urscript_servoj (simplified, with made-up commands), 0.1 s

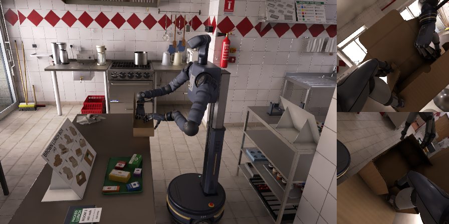R joints 32 36 -44 90 76 -68 -71, 496 -143 900, 17 -1 -99, -12 99 -3, 0, tips 21 40 124, 23 54 127, 5 49 123, -12 50 120, -27 48 109. L joints 33 42 -89 126 -38 -67 87, 429 53 970, 55 -17 -82, -78 26 -57, 78, tips 14 0 125, 20 -91 126, 4 -96 125, -12 -91 122, -27 -92 108. Torso joints 829. Base. Camera 538 1677 1740, -14 -91 -38, -99 14 3
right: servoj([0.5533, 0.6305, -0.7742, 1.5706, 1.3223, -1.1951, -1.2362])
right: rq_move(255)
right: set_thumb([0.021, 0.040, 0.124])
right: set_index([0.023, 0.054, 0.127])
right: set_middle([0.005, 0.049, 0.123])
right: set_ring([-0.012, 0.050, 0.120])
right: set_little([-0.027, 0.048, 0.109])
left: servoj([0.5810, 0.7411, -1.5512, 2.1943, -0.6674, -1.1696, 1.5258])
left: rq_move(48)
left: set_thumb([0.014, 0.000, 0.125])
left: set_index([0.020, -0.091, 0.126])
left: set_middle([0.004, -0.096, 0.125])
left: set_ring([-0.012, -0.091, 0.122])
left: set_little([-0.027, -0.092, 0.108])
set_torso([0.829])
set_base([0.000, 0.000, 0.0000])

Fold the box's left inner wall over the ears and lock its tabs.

right: servoj([0.5503, 0.6247, -0.7805, 1.5584, 1.3227, -1.1956, -1.2452])
right: set_thumb([0.018, 0.062, 0.115])
right: set_index([0.020, 0.038, 0.120])
right: set_little([-0.028, 0.048, 0.108])
left: servoj([0.6611, 0.7555, -1.5474, 2.1996, -0.4383, -1.0919, 1.4333])
left: rq_move(59)
left: set_thumb([0.015, -0.003, 0.126])
left: set_index([0.021, -0.089, 0.126])
left: set_middle([0.004, -0.095, 0.125])
left: set_ring([-0.012, -0.090, 0.122])
left: set_little([-0.027, -0.092, 0.109])
set_base([0.000, 0.000, 0.0003])
